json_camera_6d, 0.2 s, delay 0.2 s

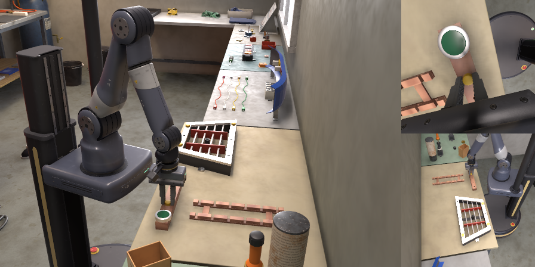R -105 216 1296, -2 90 43, -99 -9 14, 20. Camera 1579, 2 -90 -43
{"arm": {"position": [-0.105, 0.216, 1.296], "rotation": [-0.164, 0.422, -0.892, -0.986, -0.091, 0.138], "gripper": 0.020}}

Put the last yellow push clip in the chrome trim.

{"arm": {"position": [-0.103, 0.189, 1.283], "rotation": [-0.164, 0.423, -0.891, -0.986, -0.090, 0.139], "gripper": 0.000}}
